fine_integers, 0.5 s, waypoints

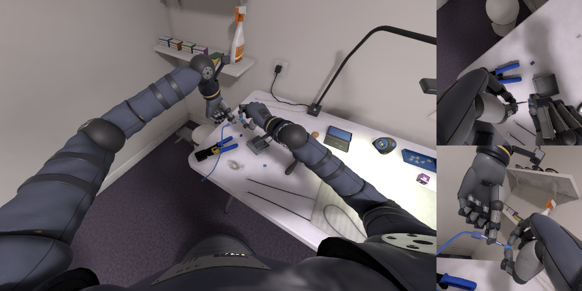R 558 -142 931, 56 32 -76, 73 25 64, 0, tips 18 35 106, 19 56 107, 7 45 64, -10 42 57, -21 41 52. L 542 -102 936, -38 -66 -65, -58 -38 72, 0, tips 16 -39 124, 17 -51 126, 7 -45 63, -10 -43 56, -22 -42 50. Base. Head -6 52. Camera 125 -7 1321, 62 -6 -78, -10 -100 0
55776,-14164,93117,15162,22318,8870,22,1766,3510,10638,1898,5578,10738,651,4485,6410,-1017,4210,5744,-2139,4116,5244,54199,-10201,93611,20822,-9266,-1088,0,1599,-3893,12417,1743,-5133,12568,659,-4495,6282,-1000,-4321,5560,-2191,-4209,5046,0,0,0,-986,9015

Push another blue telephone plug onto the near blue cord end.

55770,-14287,93196,15161,22314,8874,0,1845,3901,10455,1957,5231,10549,648,4389,6493,-1053,4150,5765,-2090,4114,5254,54172,-10226,93568,20804,-9265,-1043,0,1835,-4871,12094,1849,-4215,12250,659,-4497,6273,-1031,-4261,5584,-2134,-4167,5075,-11,-1,-7,-979,9016
